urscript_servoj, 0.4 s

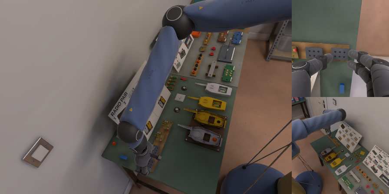R joints 80 5 -114 79 -67 -5 86, 738 98 64, -2 -4 -100, 19 98 -4, 38, tips 0 -31 176, 15 30 178, -15 29 178. Torso joints 896. Base. Camera 541 371 979, 26 -57 -78, -96 -24 -15
servoj([1.4034, 0.0915, -1.9849, 1.3773, -1.1610, -0.0845, 1.4991])
rq_move(191)
set_thumb([0.000, -0.031, 0.176])
set_index([0.015, 0.030, 0.178])
set_middle([-0.015, 0.029, 0.178])
set_torso([0.896])
set_base([0.000, 0.000, 0.0000])

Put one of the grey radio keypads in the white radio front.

servoj([1.3922, 0.0899, -1.9933, 1.3734, -1.1457, -0.1043, 1.4893])
rq_move(192)
set_index([0.015, 0.029, 0.178])
